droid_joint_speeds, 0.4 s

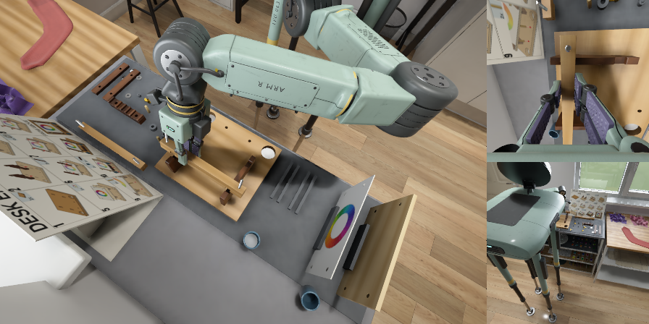R joints -56 101 76 119 87 91 23, 691 -39 902, 26 1 -97, -97 -3 -26, 19. Torso joints 592. Base. Camera 804 170 1375, -34 -18 -92, -57 82 5

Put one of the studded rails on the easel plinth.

[0.01, -0.06, 0.11, 0.00, 0.10, -0.07, 0.01, 1.00, 0.000, 0.000, 0.000, 0.000]
